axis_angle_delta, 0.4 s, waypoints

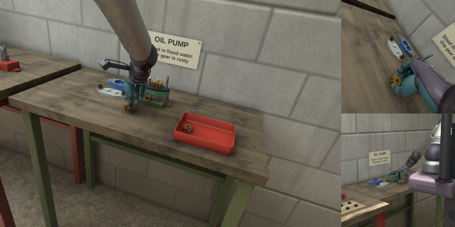R 467 -302 28, 0 0 -100, 91 40 0, 26, tips 15 26 124, 21 67 125, 4 67 125, -12 60 121, -27 62 109. Base. Camera -213 -498 389, 88 6 -47, 14 -98 14

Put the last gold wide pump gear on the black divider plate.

position: 1.0 -0.3 11.2; gripper: 1.0; thumb: 0.2 2.0 -0.6; index: 0.0 -1.3 -0.4; middle: 0.0 -0.8 -0.3; ring: 0.0 0.0 0.0; little: 0.0 0.0 0.0
base: 0.0 0.0 0.0
